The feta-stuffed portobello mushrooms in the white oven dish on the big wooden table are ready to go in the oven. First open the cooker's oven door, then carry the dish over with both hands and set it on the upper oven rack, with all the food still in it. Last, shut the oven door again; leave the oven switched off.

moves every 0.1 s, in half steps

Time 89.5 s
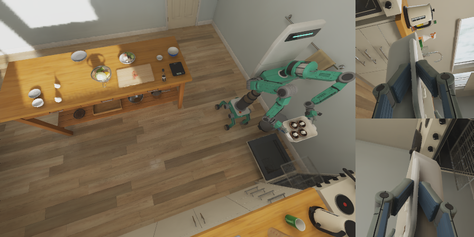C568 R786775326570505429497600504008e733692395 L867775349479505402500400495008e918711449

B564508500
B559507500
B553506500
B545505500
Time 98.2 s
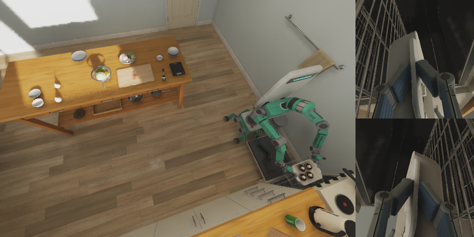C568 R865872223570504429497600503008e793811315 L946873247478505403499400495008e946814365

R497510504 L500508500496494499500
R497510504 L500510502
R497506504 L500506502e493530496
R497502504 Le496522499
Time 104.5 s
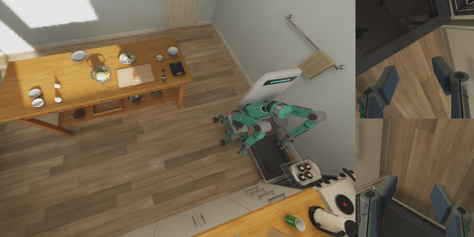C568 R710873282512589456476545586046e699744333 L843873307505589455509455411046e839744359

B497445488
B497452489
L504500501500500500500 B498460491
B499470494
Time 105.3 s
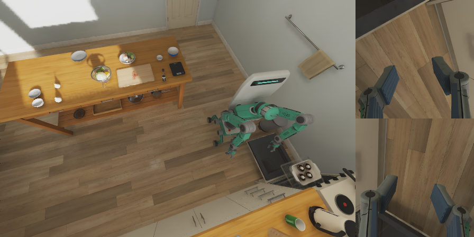C568 R679872280510589455481546587046e671744332 L812872299503589454505454411046e812744351

B533513464
B535513461
L498496502 B527509469
B513504485
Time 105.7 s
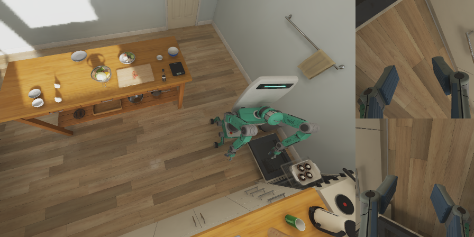C568 R674873273505589455489545589046e670744326 L809873278498589455496455411046e812744331

hold
hold
hold
hold
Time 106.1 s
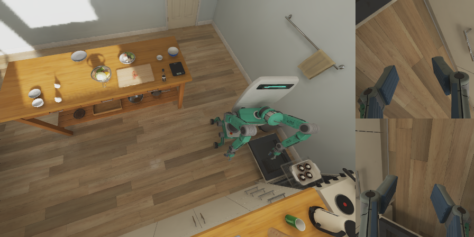C568 R672873273505589455490546588046e669744325 L807872278498589455495455411046e811744330

hold
hold
hold
L504498501498500500500
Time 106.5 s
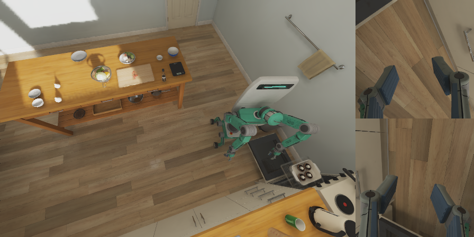C568 R673873273505589455490545588046e669744325 L808873278498589455495455411046e812744330

L527504497488496499500
L554510495476490497500
L573516493470486496500
L579516492466486497497
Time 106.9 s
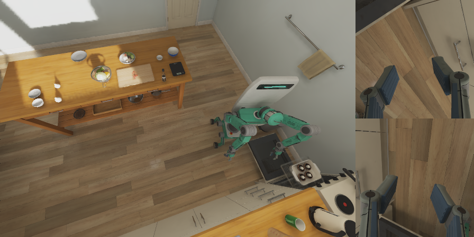C568 R673873273505589455490545588046e669744325 L817875276503582443500443418046e817748326

L581516492464486497500e569552463
L581516492464486495500e569558465
L579516492464486495500e567564465
L579514492464486495500e566570469
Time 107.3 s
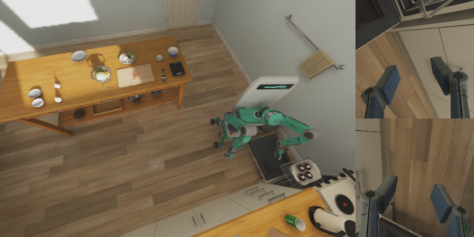C568 R673873273505589455490545588046e669744325 L834879274511565425505424435043e832759320

L579514492464486495500
L580514490464486495500
L580516490464486497500
L576516487466486497500e560578488
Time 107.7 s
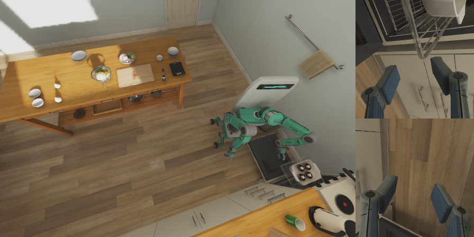C568 R673873273505589455490545588046e669744325 L851883272521543412508410457043e845775315

L563516472474490497500
L548516457484494497497
L530516445492496498500
L518516444
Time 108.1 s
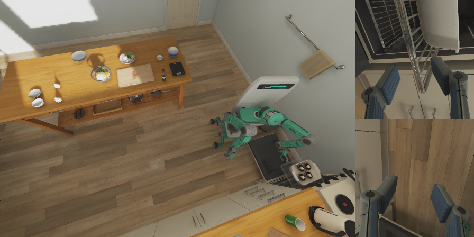C568 R673873273505589455490545588046e669744325 L862887264526531409509405470043e851786313

L512512453
L509508465
L504502480
hold
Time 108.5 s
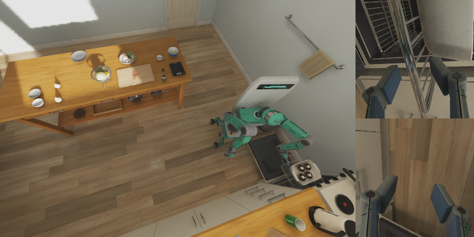C568 R673873273505589455490545588046e669744325 L865890256527531409509405471040e850789311

hold
L498496502500500500460
Le507502504
hold
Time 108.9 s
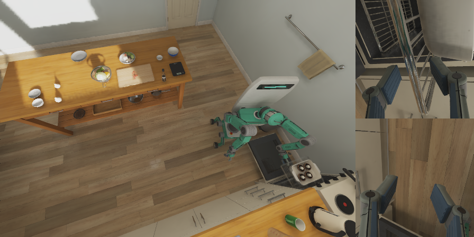C568 R673873273505589455490545589046e669744325 L865890255527531409509405470040e850789312

hold
hold
hold
hold
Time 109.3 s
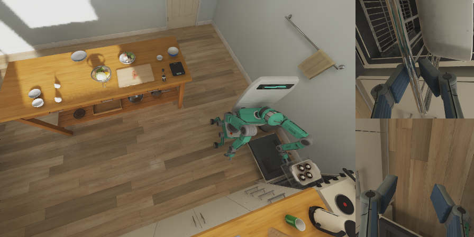C568 R673873273505589455490545588046e669744325 L865890255527530409509405471014e851789312

hold
hold
hold
L506496479
L514496454
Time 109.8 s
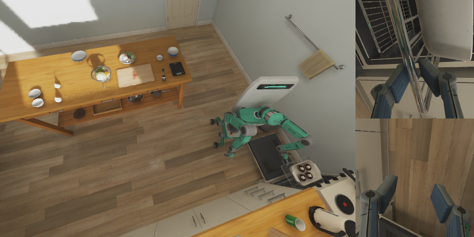C568 R673873273505589455490546588046e669744325 L865890253527530408509405471014e850789312

L521496431
L522496423
L525496419
L525496419e496524491
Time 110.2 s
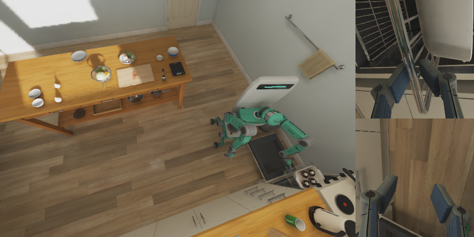C568 R673873273505589455490546588046e669744325 L870890236527530408509405471014e848792310

L525496419e498528491
L525496421
L525496421
L525496421
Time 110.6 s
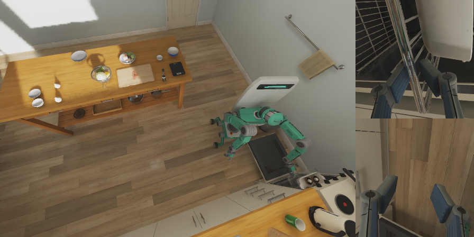C568 R673873273505589455490546588046e669744325 L875890218527530408509405471014e847799307

L525496419
L525496421502500500500
L524496425
L522496433
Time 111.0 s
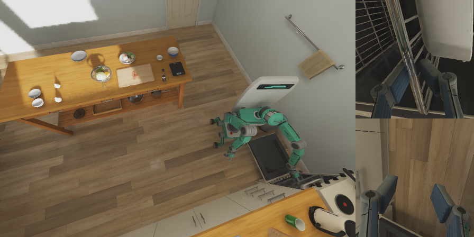C568 R673873273505589455490546588046e669744325 L880890200527530408508405471014e844811305

L517496448
L511496466
L507496485
hold
